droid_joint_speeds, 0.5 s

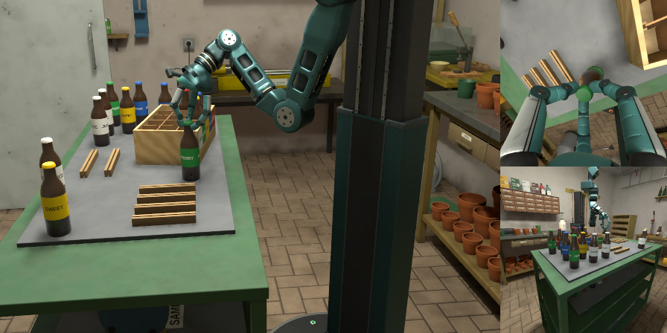R joints 71 13 124 51 -99 141, 316 -310 1036, 29 -3 -96, -95 9 -29, 21, tips 0 -18 152, 17 10 152, -17 10 152. Torso joints 761. Base. Camera 1006 855 1422, -57 -74 -36, -79 62 -1

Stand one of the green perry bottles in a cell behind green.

[0.04, 0.31, 0.18, 0.08, -0.29, 0.40, 0.97, 0.000, 0.016, -0.013, -0.020, -0.012, -0.022, 0.020, -0.010, -0.021, 0.000, 0.000, 0.000, 0.000]
